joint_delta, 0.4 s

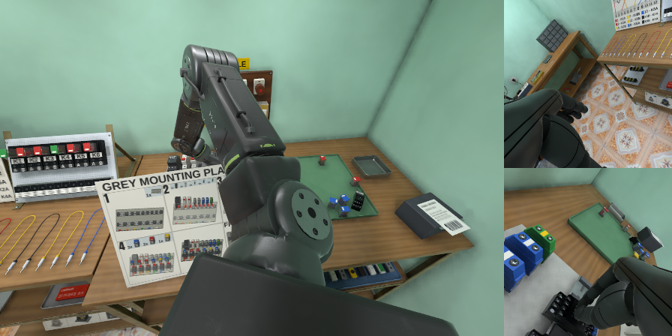R joints -56 132 -11 83 -57 64 -25, 329 -574 867, 0 0 -100, -92 -38 0, 0, tips 13 32 105, 14 43 106, 6 37 62, -8 33 56, -18 32 50. L joints 141 61 -122 114 88 -69 52, 507 257 1161, 0 0 -100, -100 0 0, 81, tips 13 10 103, 18 -89 104, 3 -90 105, -11 -90 102, -24 -88 86. Torso joints 727. Base. Head -75 43. Camera 75 -81 1403, 19 -71 -68, -97 -26 0

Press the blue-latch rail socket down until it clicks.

R498501501504499497505500t500506498i501494498m500500497r500500497l501500498 B500500500
